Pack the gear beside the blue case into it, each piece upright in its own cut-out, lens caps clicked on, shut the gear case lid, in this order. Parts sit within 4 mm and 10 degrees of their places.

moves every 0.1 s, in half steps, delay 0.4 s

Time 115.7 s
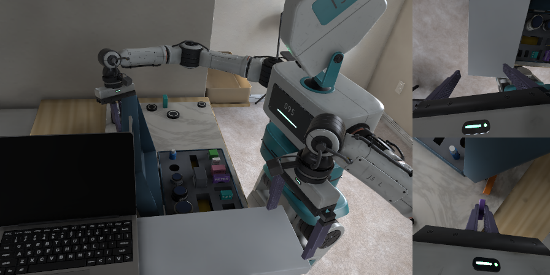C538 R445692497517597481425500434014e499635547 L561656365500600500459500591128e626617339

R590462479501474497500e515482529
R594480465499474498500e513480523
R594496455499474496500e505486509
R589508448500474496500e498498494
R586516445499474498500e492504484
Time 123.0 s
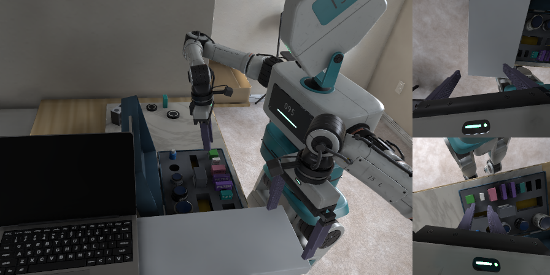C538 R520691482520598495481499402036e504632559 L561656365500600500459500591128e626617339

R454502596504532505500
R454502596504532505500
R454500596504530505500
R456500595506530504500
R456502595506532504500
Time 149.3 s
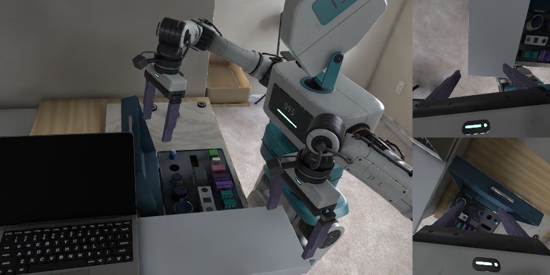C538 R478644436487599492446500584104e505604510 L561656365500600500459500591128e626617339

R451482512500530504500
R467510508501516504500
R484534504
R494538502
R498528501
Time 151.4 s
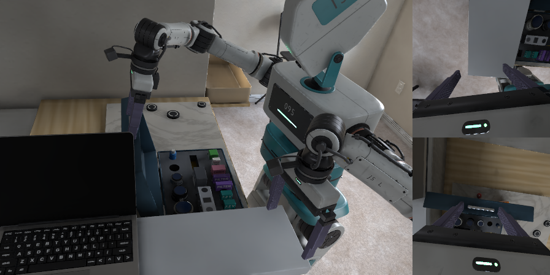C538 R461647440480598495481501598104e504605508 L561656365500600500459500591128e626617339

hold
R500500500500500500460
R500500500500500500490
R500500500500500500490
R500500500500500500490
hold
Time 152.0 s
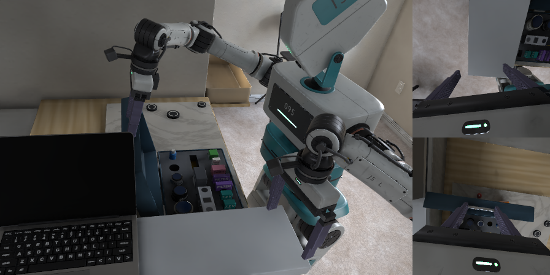C538 R461647440480598495481501598080e504605508 L561656365500600500459500591128e626617339

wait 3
R515494505503500501500
R533488509
R558484513501500502500e503480531
R575484517e504476535
R586488519
R591492520502500499500
R591500520
R592508519502500499500
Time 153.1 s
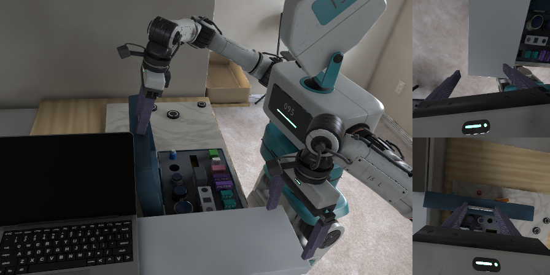C538 R472644443477597495481500598080e505602515 L561655365500600500459500591128e626617339

R591516520502500499500
R588522519502500499500
R586528519502500499500
R583534518
R576540516
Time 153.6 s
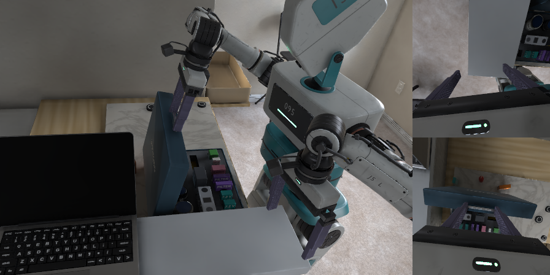C538 R494644447475597495481500598080e506599522 L561656365500600500459500591128e626617339

R568542516
R556538513502500495500
R545534511
R531526508502500495500
R521520505502500495500
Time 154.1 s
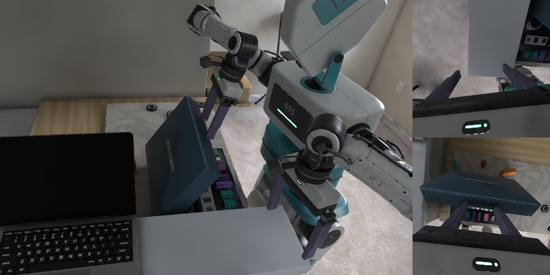C538 R519654452474597495481500598080e507598524 L562656365500600500459500591128e626617339

R510510505
hold
hold
hold
R501500502500500500500
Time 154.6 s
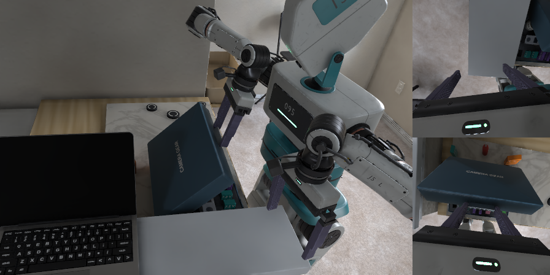C538 R527660453477597495481500598080e506598522 L561656365500600500459500591128e626617339

hold
hold
R498498501
R498498501500500500524
hold
hold
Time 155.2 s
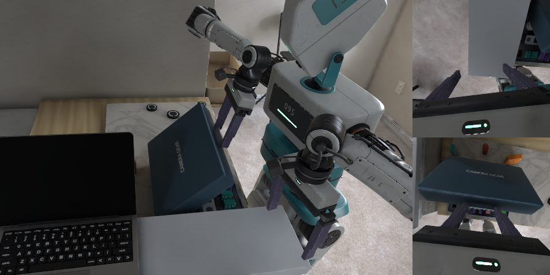C538 R527661453477597495481500598080e506598522 L561656365500600500459500591128e626617339

hold
hold
hold
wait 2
R496484501501500497500
R490466502
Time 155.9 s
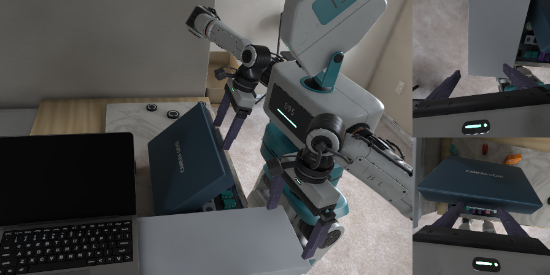C538 R527660454477597495481500598104e506598522 L561656365500600500459500591128e626617339

R472456504
R454458508500500500490
R430478513500498496500
R414502517503494490500
R410522521504492488500
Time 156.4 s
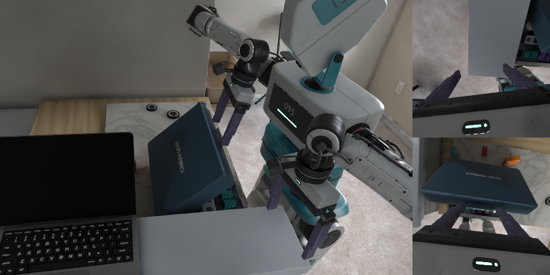C538 R525655454478597496481500598104e507598523 L561656365500600500459500591128e626617339

R411534520503492486500
R414540521503494486500
R416546520504494488500
R420552521504492488500
R425556523504492488500
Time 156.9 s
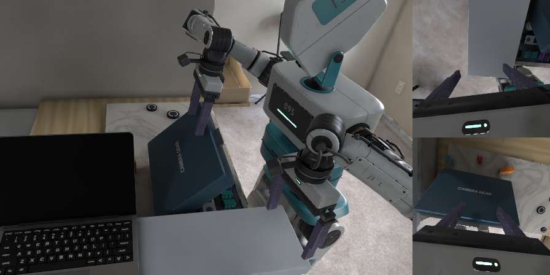C538 R502655459488599497475500597094e502607533 L561656365500600500459500591128e626617339

R428560525504492488500
R432564525506492487500
R434568524506492487500
R439570525504492488500
R441572526504492488500
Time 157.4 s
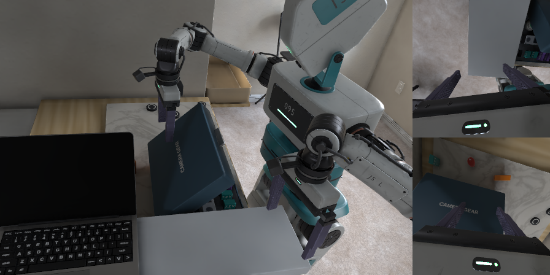C538 R480670465502600501469500595094e499618535 L561655365500600500459500591128e626617339

R445572525506492487500
R449568523507492489500
R454560521505494490500
R462548518504494492500
R469540514502496495500
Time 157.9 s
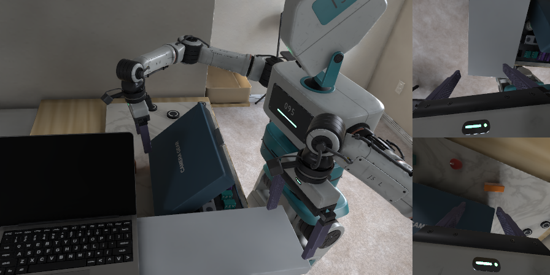C538 R463690473516598507462500592094e496629529 L561655365500600500459500591128e626617339

R477530508503496497500
R485520506
R492510503
R496502501500500500500
hold
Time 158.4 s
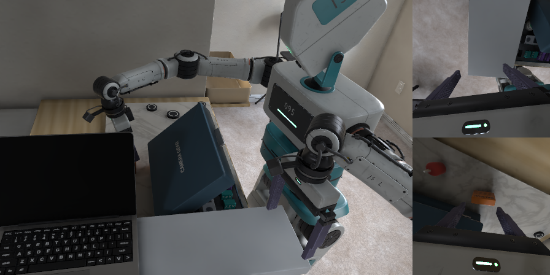C538 R454702477524597511457500591094e496635519 L561656365500600500459500591128e626617339

hold
R501512497
R503524497499500503500
R504532499
R500532500
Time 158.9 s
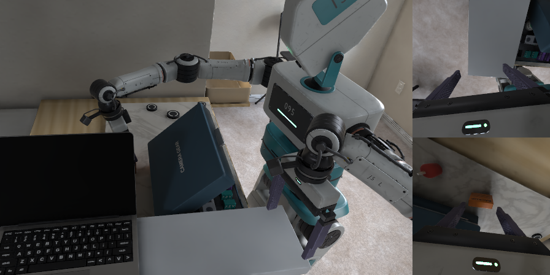C538 R453704478524596512456500590094e496636515 L561656365500600500459500591128e626617339

R500526500
R499516498
R500508500
hold
hold
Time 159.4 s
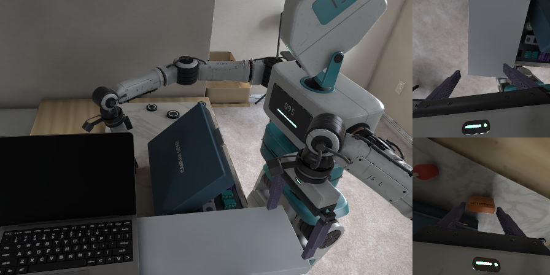C538 R453711477523597511456500590094e496640516 L561656365500600500459500591128e626617339

R500500500500500500460
R500500500500500500460
R500500500500500500460
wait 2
R500500500500500500490
R500500500500500500490
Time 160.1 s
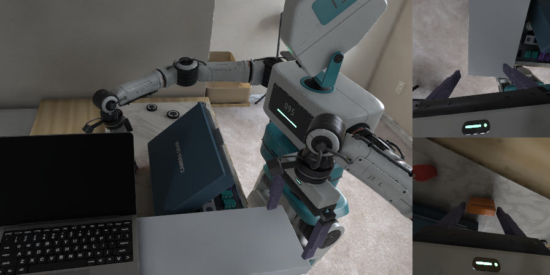C538 R453712477523597511456500590093e496640516 L561656365500600500459500591128e626617339

R500500500500500500490
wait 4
R500482506500502500500
R500466517500504500500
R501460544500512500500
R505466571500520500500
R506480585499524498500
R506494585499524498500
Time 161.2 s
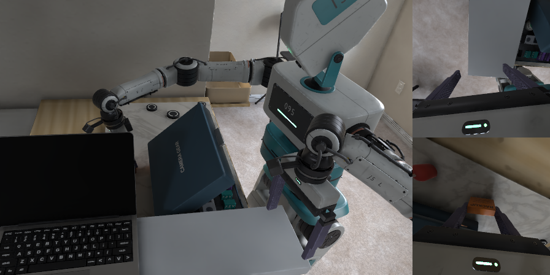C538 R453710478523597511457500590077e496639519 L561656365500600500459500591128e626617339

R506506573500520500500e513496570 Le500500500
R505514554500514500500
R504518533500508500500
R502520516
R500512504502500499500
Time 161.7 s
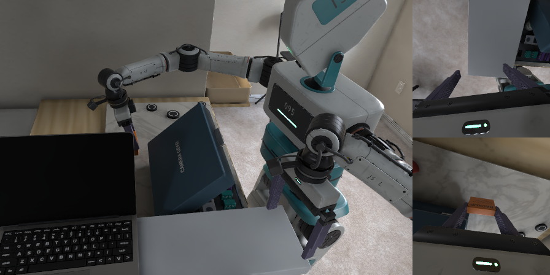C538 R454704496525597507474500596077e497636538 L561655365500600500459500591128e626617339

R498504501
hold
hold
hold
R501502497
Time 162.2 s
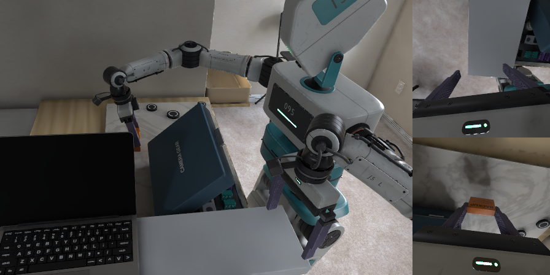C538 R455709505525597505481500598077e498637545 L561656365500600500459500591128e626617339

R501504497
R501508497498500501500
R500510500
R500510500
R500510500
R500510500
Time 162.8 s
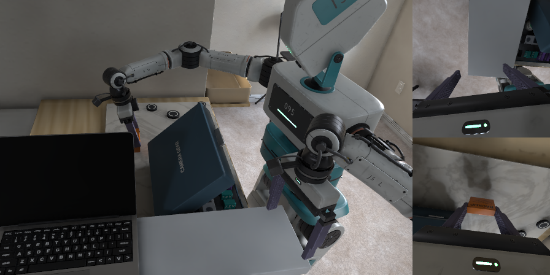C538 R455710504525597505480500598077e498638545 L561656365500600500459500591128e626617339

hold
hold
R500502500500500500510
hold
hold
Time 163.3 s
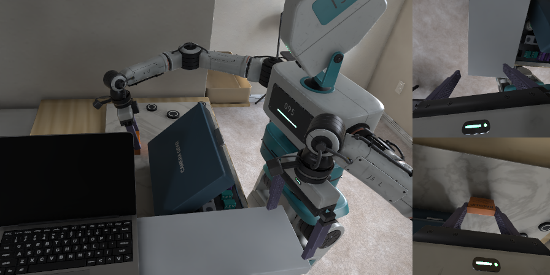C538 R455712504525597505481500598078e498639545 L561656365500600500459500591128e626617339

hold
R500500500
hold
hold
hold
R500482500
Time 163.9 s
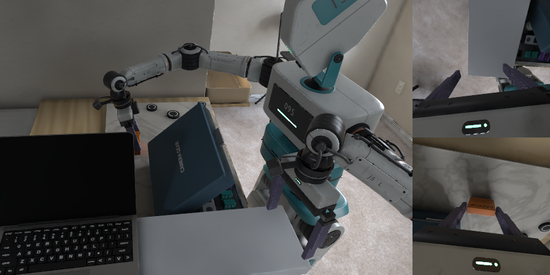C538 R455713504525597505481500598088e498639545 L561656365500600500459500591128e626617339

R500462500
R500444496
R500438487
R498444460500500504500
R496456431498500511463
R495472412497500516500
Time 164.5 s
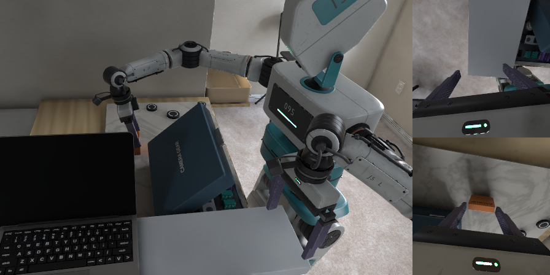C538 R455707504525597505481500598088e499637545 L561656365500600500459500591128e626617339

R494482402497500516500
R494490398497500516500
R492494398495500517500
R494496398495500517500
R494496398496500518500
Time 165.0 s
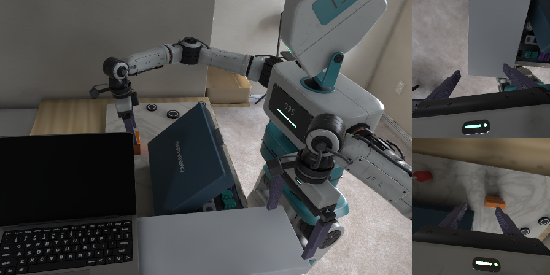C538 R454694485515599503480500598067e497631536 L562655365500600500459500591128e626617339

R492496398496500518500
R493496400495500517500
R494502408495500515500
R494508419497500514500
R496518437498500511500
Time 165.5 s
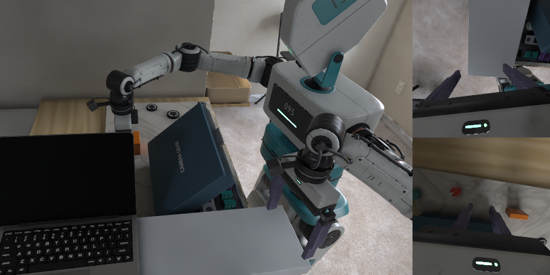C538 R452693457499600500481500598051e496629518 L561656365500600500459500591128e626617339

R498524454497500510500
R498524473
R498522490
hold
R500504500
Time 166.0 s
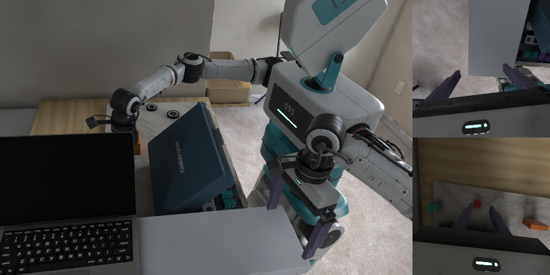C538 R451696436487599498481500598051e499631502 L561656365500600500459500591128e626617339

hold
hold
R502510499
R504522500
R503536501
R501542502
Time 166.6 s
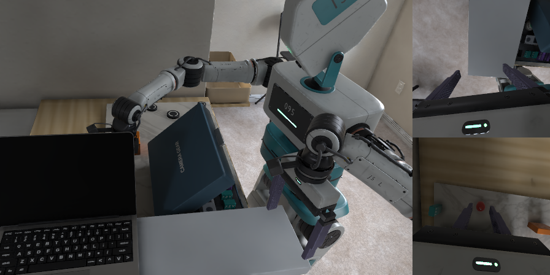C538 R451699435487599497481500598051e499632501 L561656365500600500459500591128e626617339

R500542500
R500538500
R500528500
R500516500
R500506500
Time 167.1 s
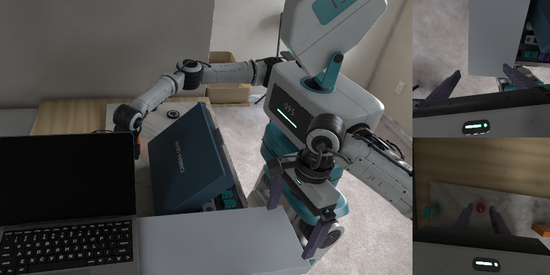C538 R451707435487599497481500598051e499637502 L561656365500600500459500591128e626617339

hold
R500500500
R500500500500500500460
R500500500500500500460
R500500500500500500460
